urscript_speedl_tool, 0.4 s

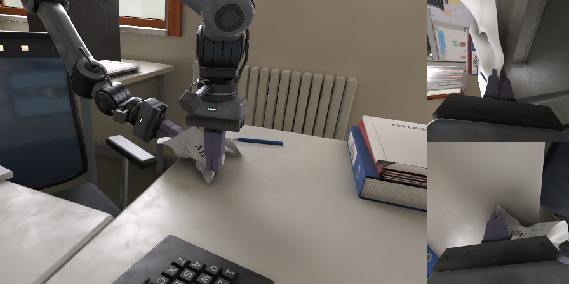R 19 250 539, 3 100 -1, -95 3 30, 2. L -52 279 722, 89 34 -32, -32 94 12, 6. Base. Camera 291, 3 36 93, 100 -7 0

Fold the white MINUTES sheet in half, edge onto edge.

speedl(in_tool([0.000, 0.000, 0.000, 0.00, 0.00, 0.00]), a=5) # right
rq_move(255) # right
speedl(in_tool([0.000, 0.000, 0.000, 0.00, 0.00, 0.00]), a=5) # left
rq_move(255) # left
set_base([0.000, 0.000, 0.000])
